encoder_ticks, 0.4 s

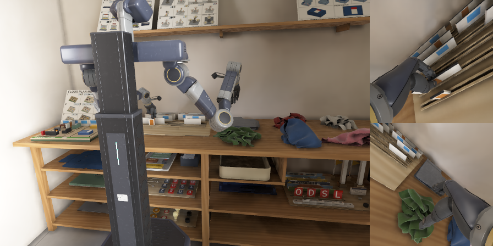R joints 94 47 -43 110 61 -103 -15, 352 -463 223, 0 0 -100, 100 0 0, 96, tips 15 -12 123, 21 106 124, 4 106 125, -13 107 122, -28 104 102. L joints 21 51 -63 69 22 -66 38, 633 102 58, 0 0 -100, -100 3 0, 1, tips 15 -38 124, 25 -54 126, 7 -54 125, -10 -40 62, -21 -39 55. Torso joints 556. Base. Camera -1003 -441 477, 95 17 -26, 17 -98 -3
3113,2579,1562,3305,2741,881,1874,96,15,-12,123,21,106,124,4,106,125,-13,107,122,-28,104,102,2282,2624,1337,2837,2293,1297,2480,1,15,-38,124,25,-54,126,7,-54,125,-10,-40,62,-21,-39,55,556,0,0,2048

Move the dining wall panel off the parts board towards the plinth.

3113,2579,1562,3305,2741,881,1874,96,15,-12,123,21,106,124,4,106,125,-13,107,122,-28,104,102,2282,2634,1343,2849,2300,1279,2477,0,17,-58,117,21,-42,121,5,-46,121,-10,-41,57,-21,-40,52,556,0,0,2048
